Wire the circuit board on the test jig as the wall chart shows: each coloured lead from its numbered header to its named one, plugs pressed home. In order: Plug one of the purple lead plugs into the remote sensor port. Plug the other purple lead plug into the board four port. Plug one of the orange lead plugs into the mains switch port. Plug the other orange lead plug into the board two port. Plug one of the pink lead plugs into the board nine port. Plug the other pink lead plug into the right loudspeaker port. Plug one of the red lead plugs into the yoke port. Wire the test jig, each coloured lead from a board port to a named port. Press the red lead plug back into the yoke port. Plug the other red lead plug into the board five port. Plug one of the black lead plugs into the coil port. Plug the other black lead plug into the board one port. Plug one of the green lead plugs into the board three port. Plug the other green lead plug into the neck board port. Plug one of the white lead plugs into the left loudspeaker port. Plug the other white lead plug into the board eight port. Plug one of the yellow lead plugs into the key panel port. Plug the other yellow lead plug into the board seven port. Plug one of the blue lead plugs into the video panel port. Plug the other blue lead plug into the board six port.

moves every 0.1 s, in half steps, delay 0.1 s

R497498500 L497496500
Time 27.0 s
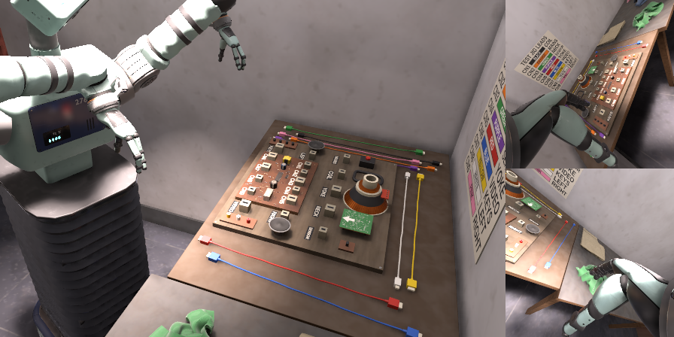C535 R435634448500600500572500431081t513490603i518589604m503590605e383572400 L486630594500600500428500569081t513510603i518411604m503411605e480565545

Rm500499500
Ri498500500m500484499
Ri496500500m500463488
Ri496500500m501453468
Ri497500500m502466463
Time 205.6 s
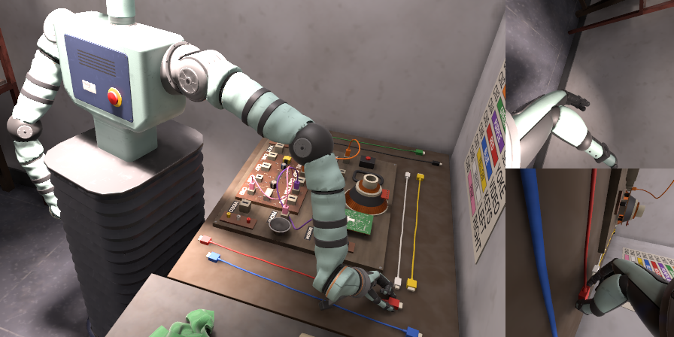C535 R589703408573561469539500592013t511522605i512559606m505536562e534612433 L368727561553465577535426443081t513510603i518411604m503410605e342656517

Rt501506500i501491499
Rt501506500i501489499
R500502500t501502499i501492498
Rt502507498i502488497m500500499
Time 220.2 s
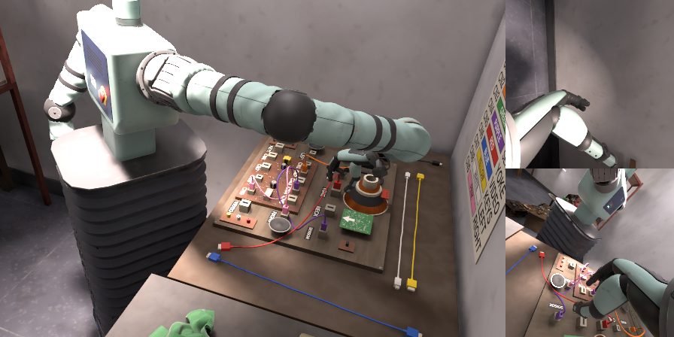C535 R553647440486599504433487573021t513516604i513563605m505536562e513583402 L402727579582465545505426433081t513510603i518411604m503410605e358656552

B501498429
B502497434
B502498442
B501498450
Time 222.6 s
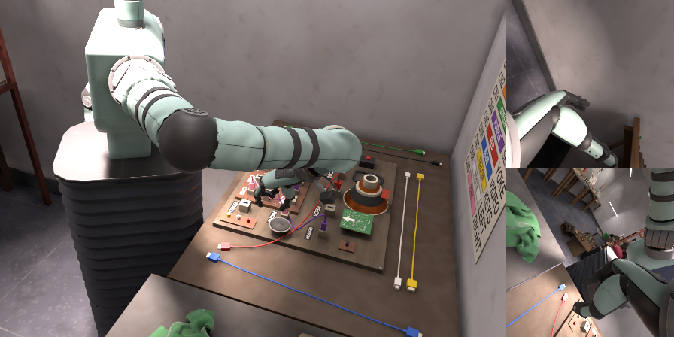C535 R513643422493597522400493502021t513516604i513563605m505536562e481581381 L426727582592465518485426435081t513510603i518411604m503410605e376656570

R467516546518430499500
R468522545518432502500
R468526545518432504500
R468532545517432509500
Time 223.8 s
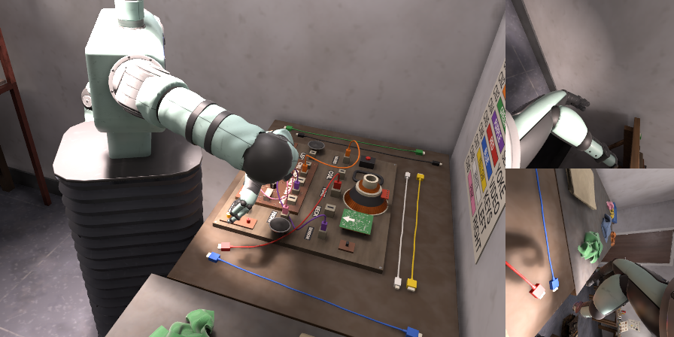C535 R493679449441581503494499400021t513516604i513563605m505536562e512607410 L426727582592465518485425435081t513510603i518411604m503410605e376656570

R494566508501482501500
R497542503500492500500
R500520500
hold
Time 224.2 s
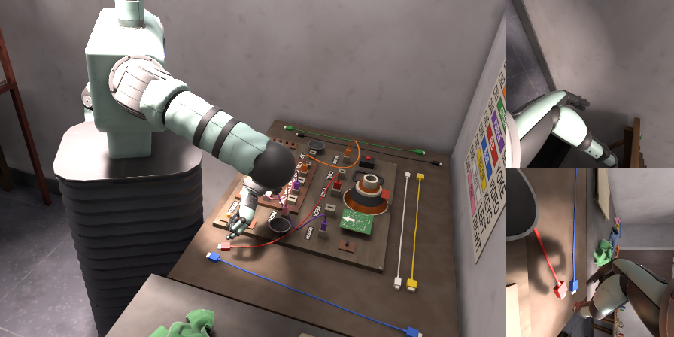C535 R493690450439579498503499400021t513516604i513563605m505536562e513614415 L426727582592465518485425435081t513510603i518411604m503410605e376656570

hold
hold
R496524499501498499500
R494552497501496499500
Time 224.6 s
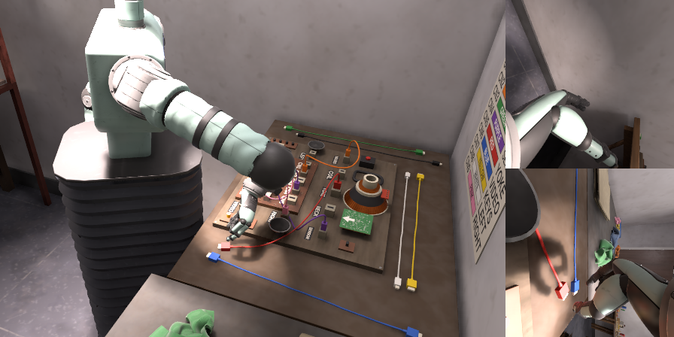C535 R492692450440580498503500400021t513516604i513563605m505536562e513615415 L426727582592465518485426435081t513510603i518411604m503410605e376656570

R497552497
R499540499
R500526500
R500514500
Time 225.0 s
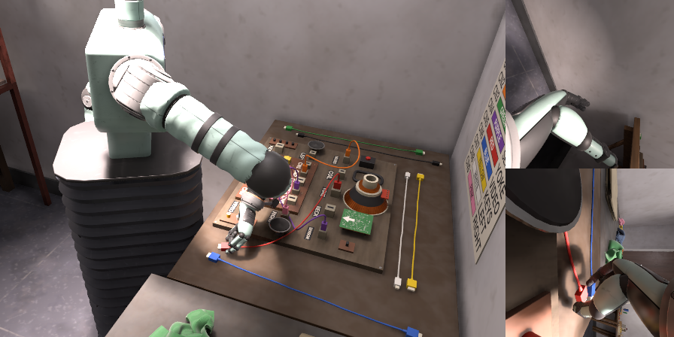C535 R492702450440580497504500400021t512516604i513563605m505536562e512621418 L426727582592465518485425435081t513510603i518411604m503410605e376656570

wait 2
Rt502500500i501499500
hold
Rt502502500i501497500
R497504500t502504500i501495500
R497504500503498500500
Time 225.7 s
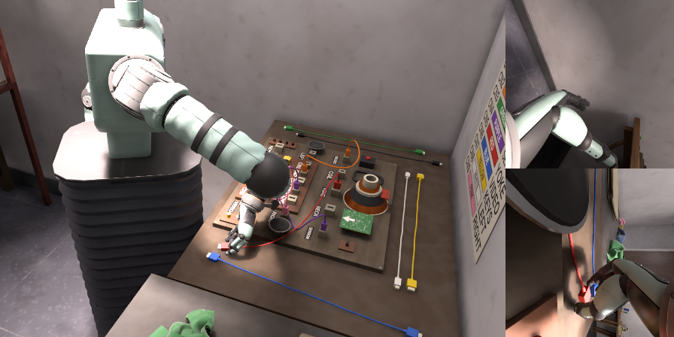C535 R492702450440580497504500400020t511517604i512563605m505536562e512621418 L426727582592465518485425435081t513510603i518411604m503410605e376656570

Rt502505500
Ri501494500
R496504499500500500500t501504500
Rt501504500i501493500
Rt501504500i501493500
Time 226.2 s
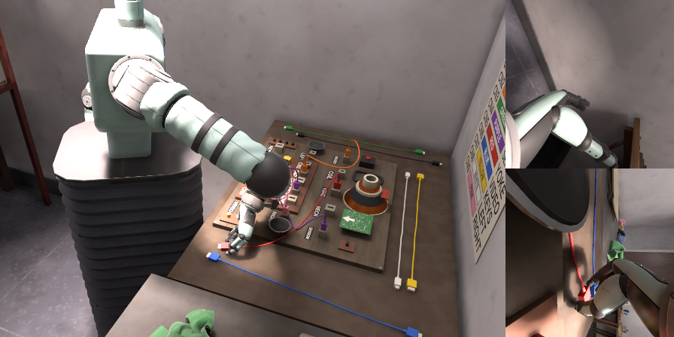C535 R492702450440580497505500400017t511520604i512562606m505536562e512621418 L426727582592465518485425435081t513510603i518411604m503410605e376656570

Rt502504500i501492500
Rt501504500i501491499
R496504501t501504500i501490499
Rt501504500i501489499
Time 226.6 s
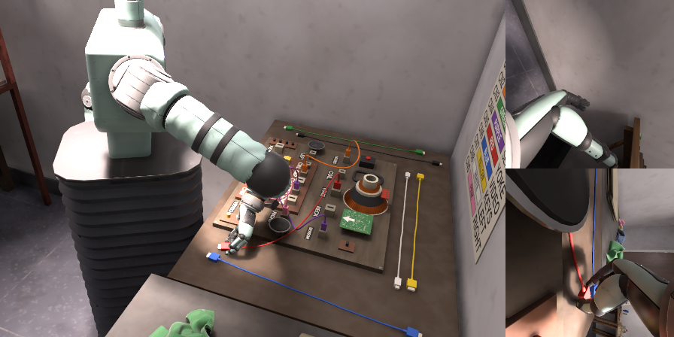C535 R492702450440580496505500400012t511524605i512561606m505536562e512621418 L426727582592465518485425435081t513510603i518411604m503410605e376656570

R496502501t501505500
R497494500i502489499
R497482500
R499458501t501506498i501492498
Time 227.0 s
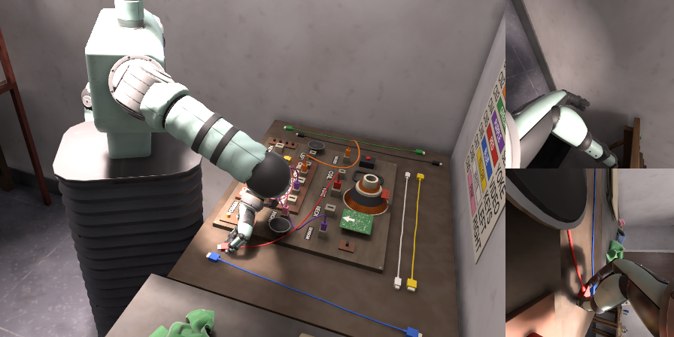C535 R492701449440580497505500400009t512525605i513555607m505536562e512620417 L426727582592465518485426435081t513510603i518411604m503410605e376656570

R500436503t502512496i501489496m500500498e504464482
R504414507500504497500t502515495i502487496m500500497
R506398511500506497500t502516495i502486496
R510392516499510496500i503485495m500500497
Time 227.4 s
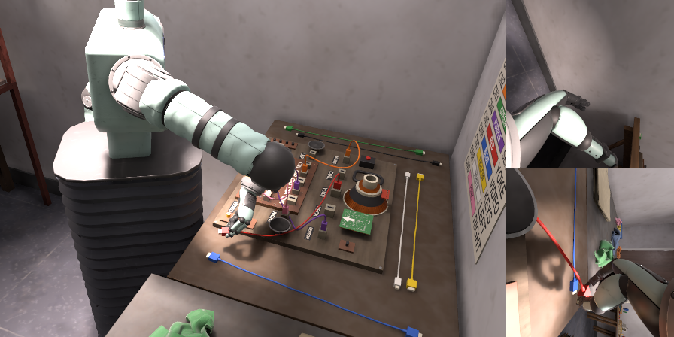C535 R493683451442581499503501400007t512526604i513555606m505536560e514609413 L426727582592465518485426435081t513510603i518411604m503410605e376656570

R511390520500514494500i502484495
R515390527499516493500t502514495m500500497
R521392533499520490500e504450499
R523400541497526486500
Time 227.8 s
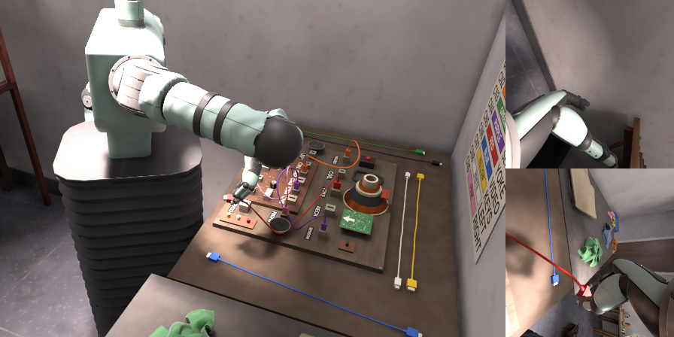C535 R497660457449586506491501400007t513526604i512555606m505536556e514596411 L426727582592465518485426435081t513510603i518411604m503410605e376656570

R529410550496532484500t500514496m500500498
R537438561493540482500
R541468571490546476500
R546484576488550473500t498515495m500501498
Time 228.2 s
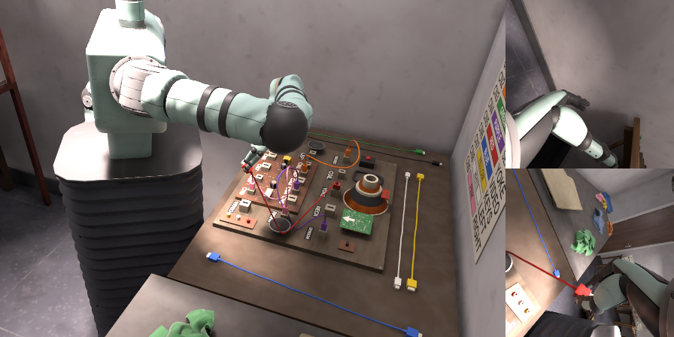C535 R506647470466593514462500407007t514526605i512554606m505536555e518593417 L426727582592465518485426435081t513510603i518411604m503410605e376656570

R547492571485554473500
R547498566482556473500
R547502557479558473500
R546510550475560474500
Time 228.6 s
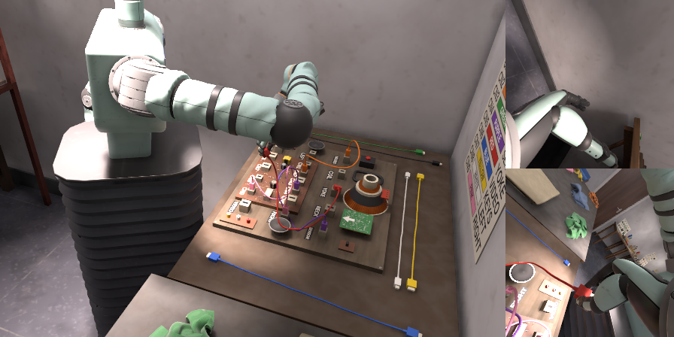C535 R517647484491599509428500431008t512525604i512554606m505537553e522598429 L426727582592465518485425435081t513510603i518411604m503410605e376656570

R543520542471560478500
R541526530468562481500
R538530522468562484500e504514541
R534536512466560488500
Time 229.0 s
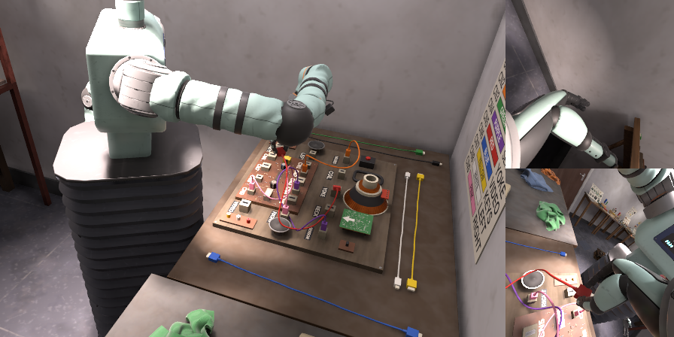C535 R527652491503599486404499471008t512525604i512554606m505537553e523603440 L426727582592465518485425435081t513510603i518411604m503410605e376656570

R531544500465560492500
R527560490466558497500
R524576485467554498500
R519588485473544501500
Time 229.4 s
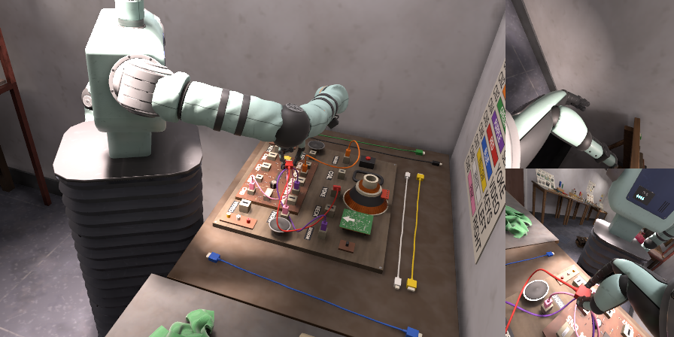C535 R533665489493592461401499515008t512525604i512554606m505537553e522611446 L426727582592465518485425435081t513510603i518411604m503410605e377656570

R512592486480534503500
R504578490487522501500
R500556494494510500500
R500534497499504499500
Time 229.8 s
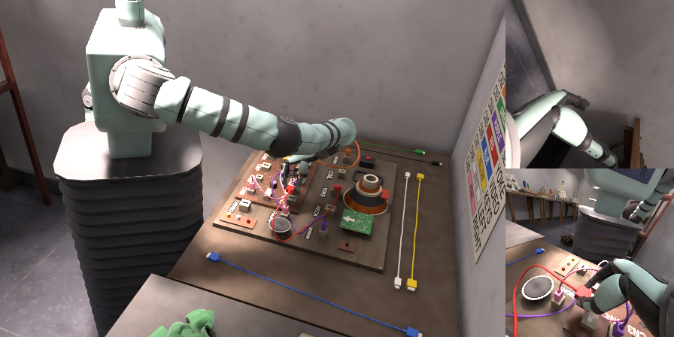C535 R534682487483587453406499533008t512525604i512554606m505537553e519620453 L426727582592466518485425435081t513510603i518411604m503410605e376656570

R499516499
R499504499t502513497i502486496
Rt502508498i502490497
Rt502507499i502491498
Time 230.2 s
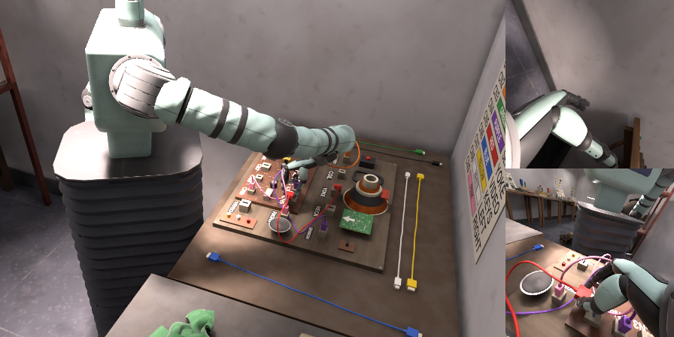C535 R534685487483587453406500533009t512525605i513554606m505537553e518621454 L426727582592465518485425435081t513510603i518411604m503410605e377656570

Rt501508498i501491498m500500501
hold
Rt501509498
R500498497
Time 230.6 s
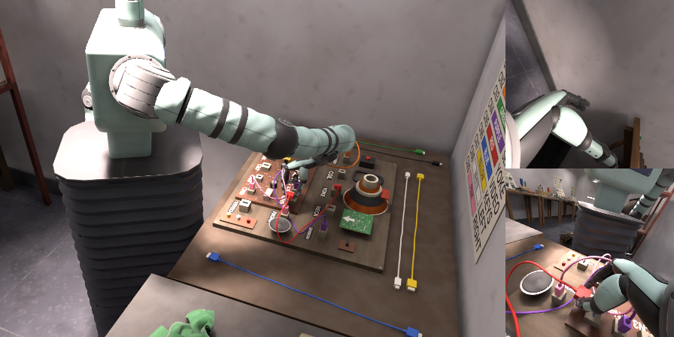C535 R534685487483587453406500533009t512524605i513554606m505537554e518621454 L426727582592465518485425435081t513510603i518411604m503410605e377656570

R499498496
hold
hold
hold
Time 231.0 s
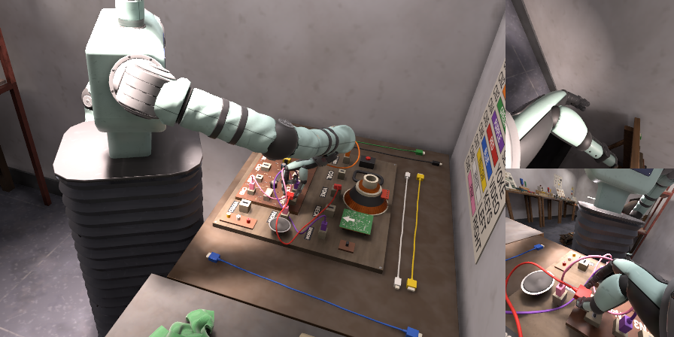C535 R534685486483587453406500533009t512524605i513554606m505537554e518622454 L426727582592465518485425435081t513510603i518411604m503410605e377656570

R499480499
R499460499
R494432497501496499500
R490406493504490499500e515458455
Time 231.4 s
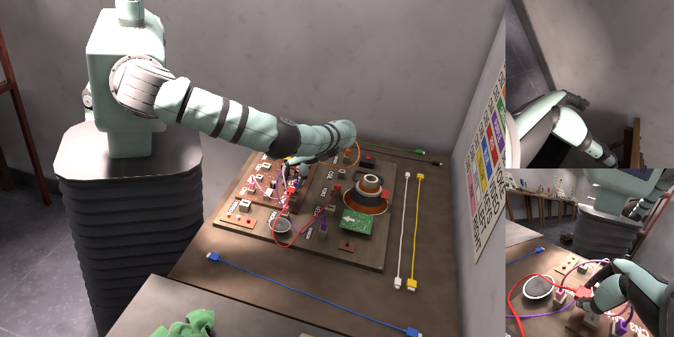C535 R535679486484587453406500533009t512524605i512554606m505537554e519619451 L426727582592465518485425435081t513510603i518411604m503410605e377656570

R480396486511480497500t502510497i502489497m500500501
R472396477518468499500t502512497i502488497m501500500
R462406467524458499500t501513496i502487496m500500499
R454422461528450500500t501514496i502485495
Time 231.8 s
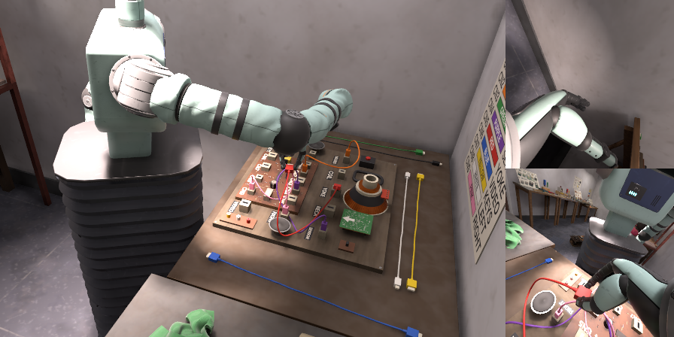C535 R529655482497593464400501509009t512524605i513554606m506537554e522605435 L426727582592465518485425435081t513510603i518411604m503410605e377656570

R451444455532444505500t501516496i502484495
R451464453534442509500t502516495i503484494
R451480453534440512500
R451492453532440516500e477486442
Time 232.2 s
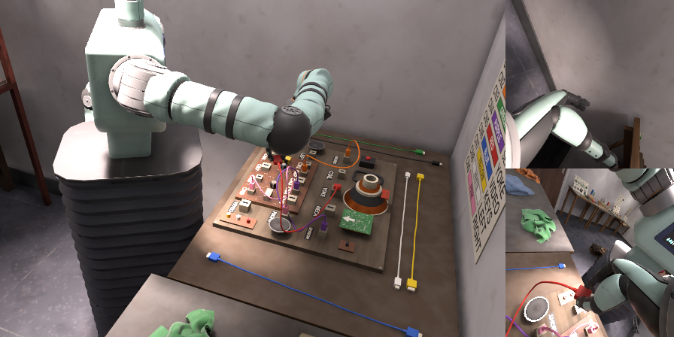C535 R519647473504599490406501466008t512524605i513553606m505537553e519597420 L426727582592465518485426435081t513510603i518411604m503410605e377656570

R451498453531440520500i502484495
R453500454529440522500
R454500456527440524500
R455506457522440529500
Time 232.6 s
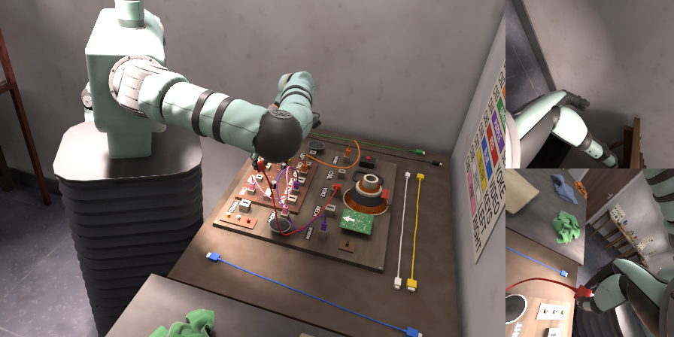C535 R508647463489599511431500428008t512525605i513554606m505537553e513593408 L426727582592465518485426435081t513510603i518411604m503410605e376656570

R457528461519442531500
R461554463517444531500
R465574467511450528500
R469586471508454526500
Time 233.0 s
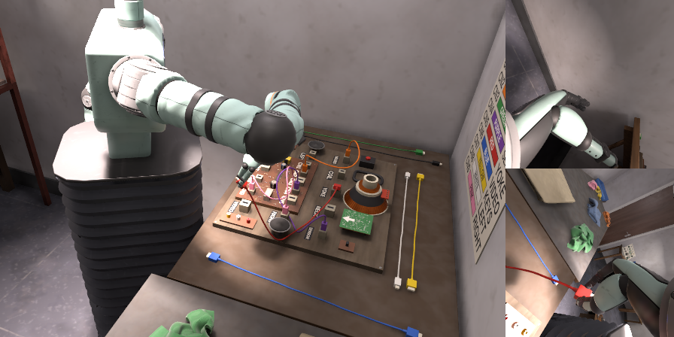C535 R498658455461591513467499405008t512525605i513554606m505537553e511594406 L426727582592465518485426435081t513510603i518411604m503410605e376656570

R475594477505460523500
R479600481504466518500
R483602486503470517500e507562527
R486600488501474513500e504566533
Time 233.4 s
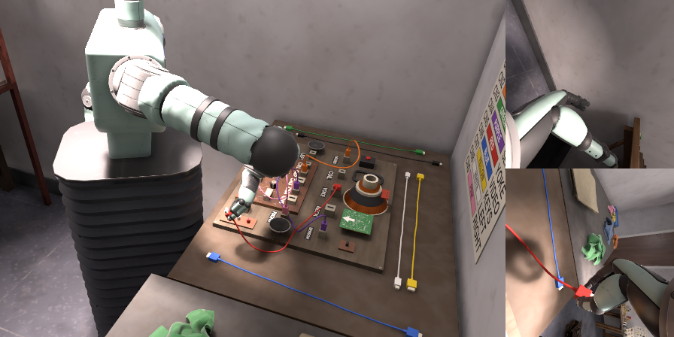C535 R493681450443582502495499400008t512525605i513554606m505537553e513606412 L426727582592465518485425435081t513510603i518411604m503410605e376656570

R492584494501484507500e501554527
R497562497500492503500e498542521
R499536499500496500500
R500516500
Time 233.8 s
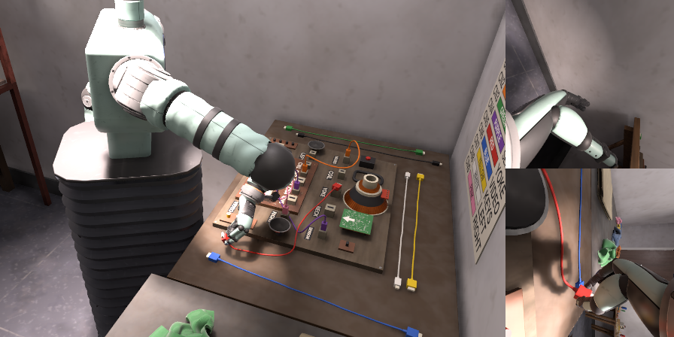C535 R491695449440580497504499400008t512525605i513554606m505537553e513616416 L426727582592465518485425435081t513510603i518411604m503410605e376656570

Rt502514496i503486495m500501500
Rt502510498i502490497
Rt502511497i502488497
Rt502513496i501487496
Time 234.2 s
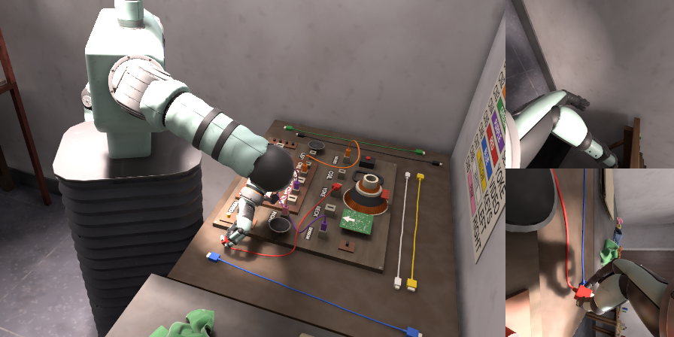C535 R491696449440580497504499400009t512524605i513554606m505538553e513616417 L426727582592465518485426435081t513510603i518411604m503410605e376656570

R500500500t503515495i502485495
R497510500t503516495i503484494
R494518500501498501500t503514496i503486496
R500518500t503516495i502485495
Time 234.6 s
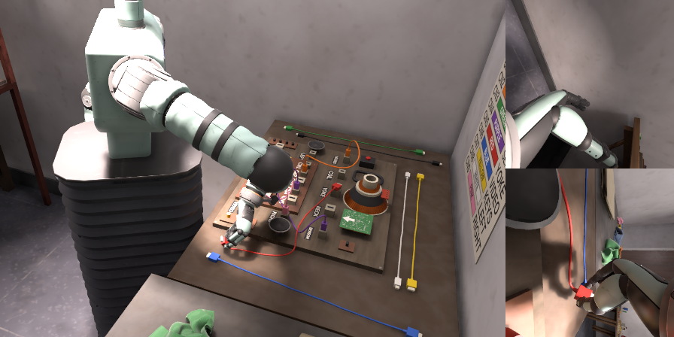C535 R491698449440580497504500400009t511525605i514554606m505538553e513618417 L426727582592465518485425435081t513510603i518411604m503410605e376656570

R506514500i501484495
R506514500t506516496
R506512500
R503508500
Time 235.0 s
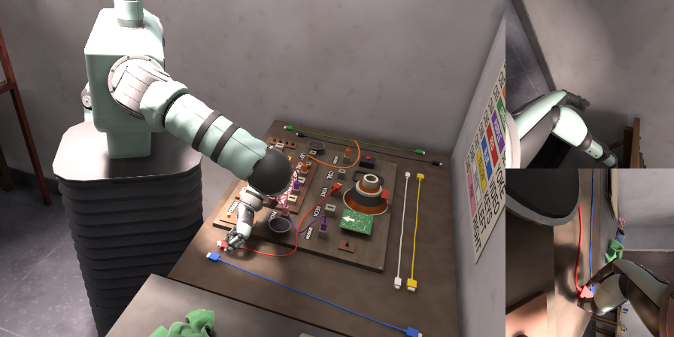C535 R491701449439580497504500400009t511525605i513553606m505538553e513619418 L426727582592465518485425435081t513510603i518411604m503410605e376656570

R501506499
hold
hold
Rt503513496i502487496
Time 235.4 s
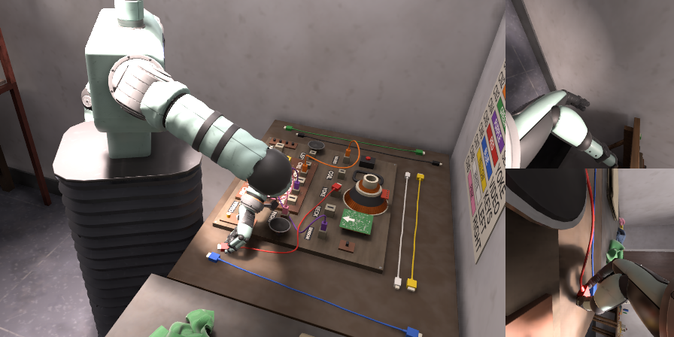C535 R491702449440580497504500400006t512526605i513553606m505538553e513620418 L426727582592465518485425435081t513510603i518411604m503410605e376656570

Rt501504499i501495499
Rt500498500i500501500
Rt500497500i500502500
Rt500497500i500503500
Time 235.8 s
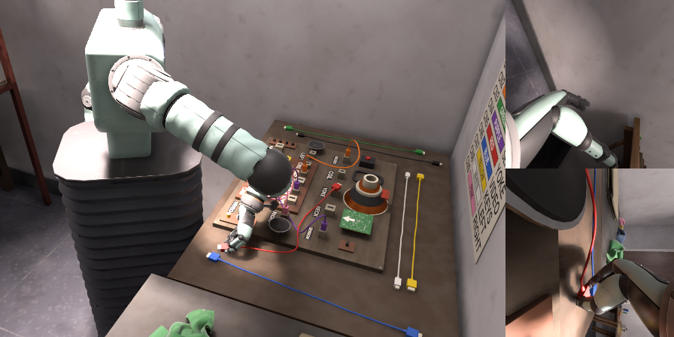C535 R491702449440580497504500400009t512524605i513553606m505538553e513620418 L426727582592465518485425435081t513510603i518411604m503410605e376656570

Rt500498500i499504500
Rt501496500i500506500
Rt501492500i500511500m500501503
Rt501491500i500511500m500499506
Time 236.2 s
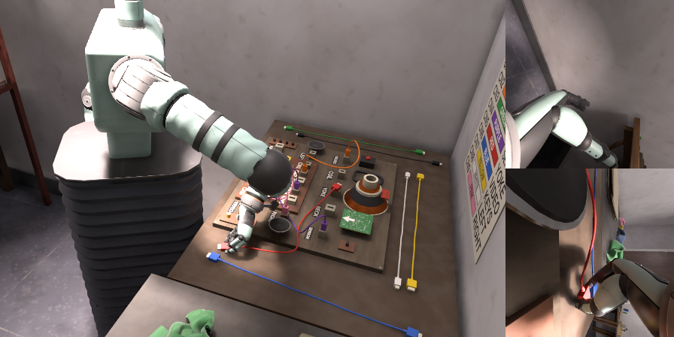C535 R492702449440580497505500400016t511520605i512558605m505538553e513620418 L426727582592465518485425435081t513510603i518411604m503410605e376656570

Rt502492500i501509500m500498507
Rt502495499i501506500m500498506
hold
Rt502504500i501499500m500500502
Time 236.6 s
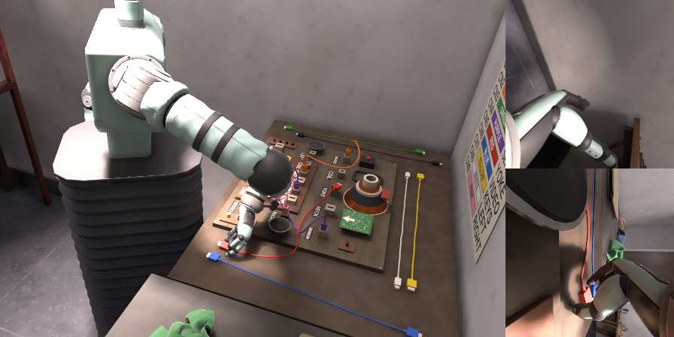C535 R492702449440580497505500400025t512513604i513565605m505536561e513620418 L426727582592465518485425435081t513510603i518411604m503410605e376656570

Rt501511499i501492499m500500499
Rt501517498i501487498m500500497
Rt502515497i502487498
Rt501507499i501492499m500500497
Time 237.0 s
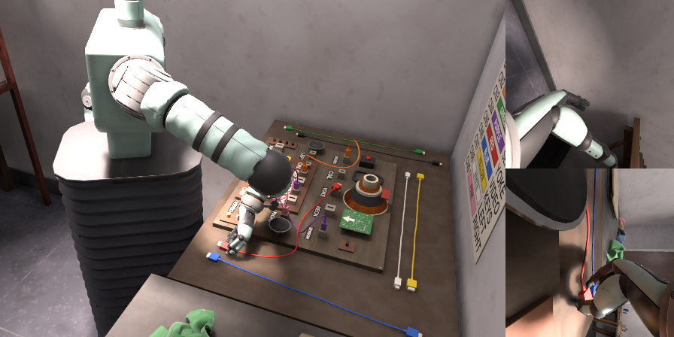C535 R492702449440580497505500400009t512525603i513557604m505536559e513620418 L426727582592465518485426435081t513510603i518411604m503410605e376656570

Rt500501501i500499501m500500497
Rt500495501i500504501
R499498501m500501500
R499494501m500500502
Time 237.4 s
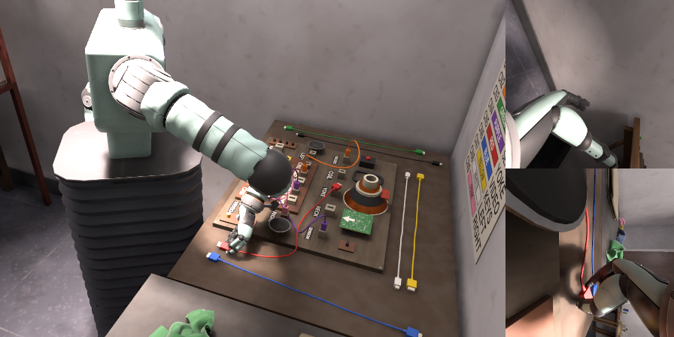C535 R492702449440580497505500400013t512522604i513558605m505536557e513620418 L426727582592465518485425435081t513510603i518411604m503410605e376656570

R499478499t501495501m500500503
R499460499i499502501m500500505
R499452499
R500452500t500498500i500501500
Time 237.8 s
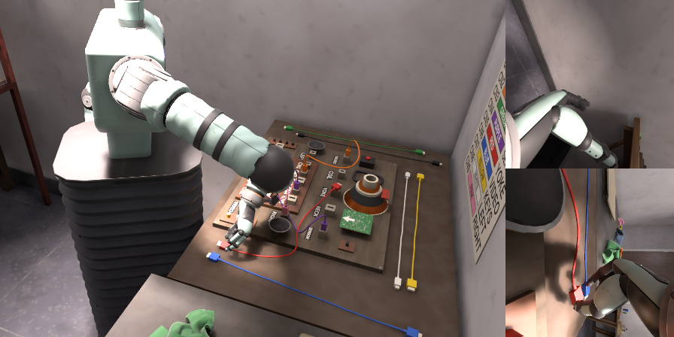C535 R492695449440580498505500400019t513517605i512562606m505536561e513615416 L426727582592465518485426435081t513510603i518411604m503410605e376656570

R499464501
R499480501
R500490500
hold
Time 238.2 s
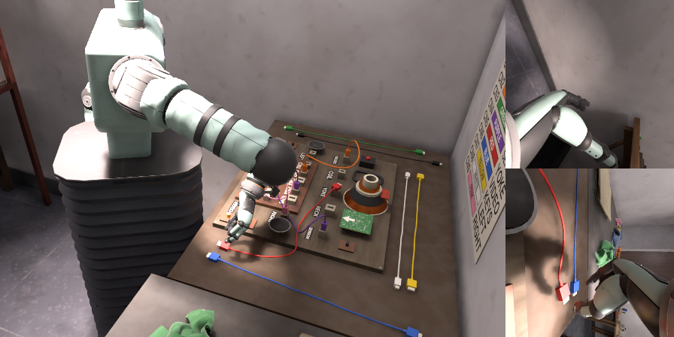C535 R492690449440580498505500400021t513516605i513562605m505537562e514611415 L426727582592465518485426435081t513510603i518411604m503410605e376656570

hold
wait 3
R500498503
hold
hold
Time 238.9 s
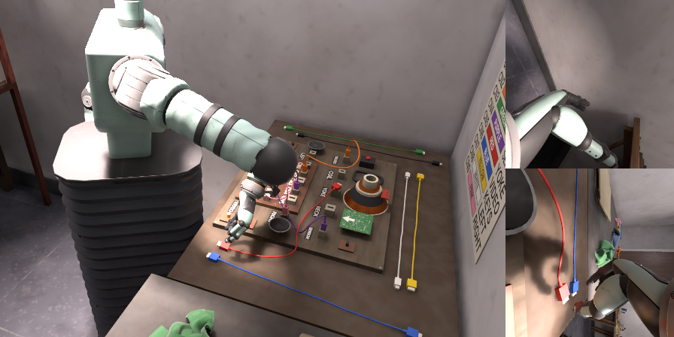C535 R492690449440580497505500400021t513516605i513562605m505537562e514611416 L426727582592465518485426435081t513510603i518411604m503410605e376656570

R500480500
R500458500
R500426500e500456483
R500398503e500440480
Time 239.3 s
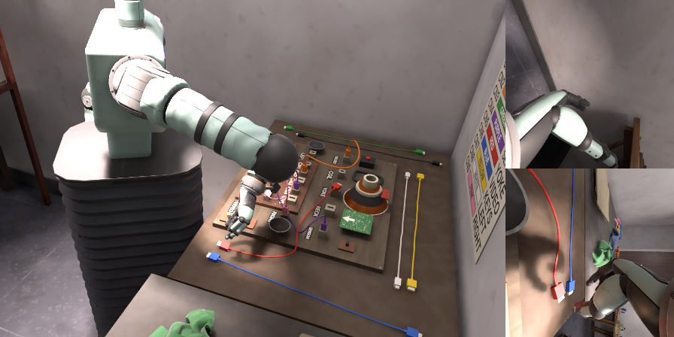C535 R492684449440580498505500400021t513516605i513562605m505537562e514605413 L426727582592465518485426435081t513510603i518411604m503410605e377656570

R503386503
R510382504
R529386516
R551400526
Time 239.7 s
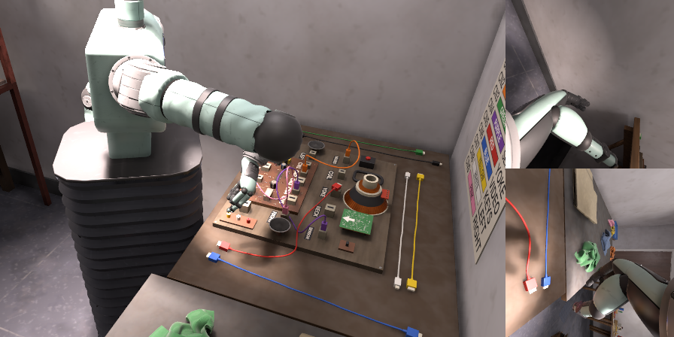C535 R494659450441580498505501400021t513516605i513562605m505537562e514588411 L426727582592465518485426435081t513510603i518411604m503410605e376656570

R576434538
R588466545
R572484536
R544494522
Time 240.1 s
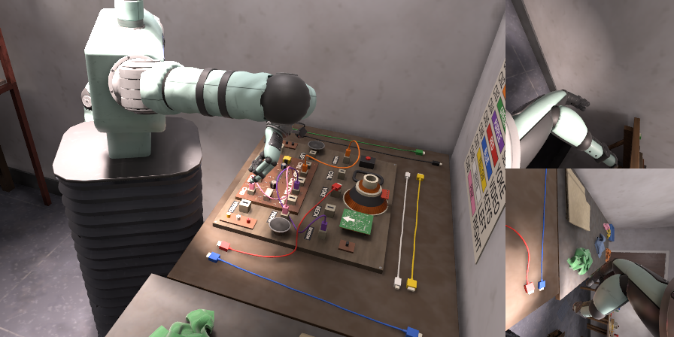C535 R510647458439580497504500400021t513516605i513562605m505537562e518578421 L426727582592465518485425435081t513510603i518411604m503410605e376656570

R518498507
hold
hold
hold
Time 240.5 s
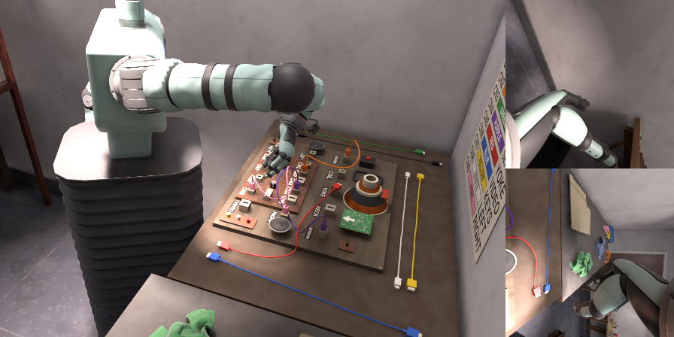C535 R514647459439580497504500400021t513516605i513562605m505537562e519577423 L426727582592465518485425435081t513510603i518411604m503410605e376656570

hold
B501502507
B504505520
B507507535
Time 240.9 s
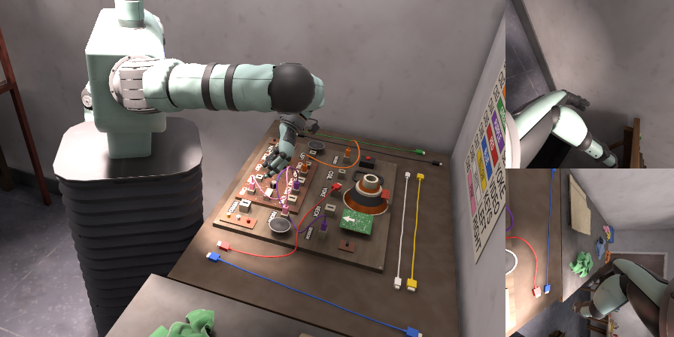C535 R515647461440580496506500400021t513516605i513562605m505537562e522577427 L425727582592465519486426435081t513510603i518411604m503410605e375656569

B509510547
R503498506 B510513557
B511515565
B512515570
